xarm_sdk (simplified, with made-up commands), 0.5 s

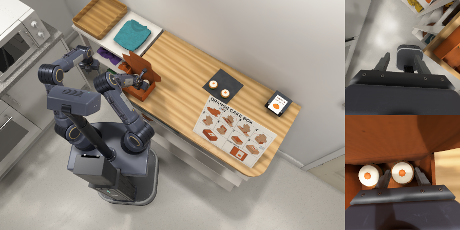R 479 -154 24, 38 -23 -90, -51 -86 0, 65. L 481 166 137, 0 0 -100, 0 -100 0, 66. Base. Camera -402 -407 1671, 38 3 -93, 7 -100 0
right.set_servo_cartesian([478.9, -153.9, 24.4, 179.8, -26.1, -30.3])
right.set_gripper_position(501)
left.set_servo_cartesian([481.1, 165.9, 137.1, 179.8, 0.2, 0.0])
left.set_gripper_position(511)
base.move(0.0, 0.0, 0.0)

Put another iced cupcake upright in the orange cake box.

right.set_servo_cartesian([448.1, -192.4, 113.7, 180.2, -25.4, -33.3])
right.set_gripper_position(547)
left.set_servo_cartesian([480.5, 166.3, 137.3, 179.8, 0.2, 0.0])
base.move(0.1, -0.1, 0.0)
